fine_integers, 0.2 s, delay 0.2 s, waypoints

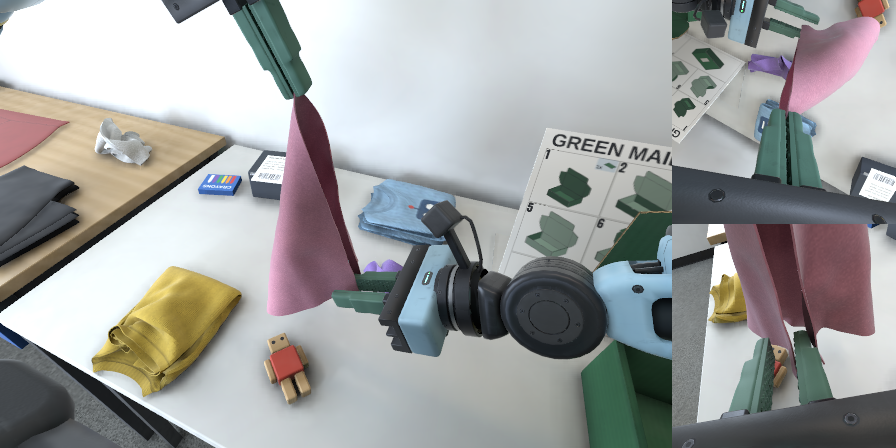R 441 116 949, 7 89 -45, 100 -8 0, 18. L 465 183 1180, 19 -36 -91, -5 93 -38, 1. Base. Head 23 41. Camera 206 33 1274, 69 29 -66, 39 -92 0
44143,11559,94939,-16151,-14959,-9917,1773,46506,18279,118013,-1257,29113,-5612,84,0,0,0,4009,7191

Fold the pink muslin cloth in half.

44037,11297,94539,-16151,-14957,-9918,1773,46517,18207,117974,-1249,29111,-5612,0,-31,-39,-6,3913,7215
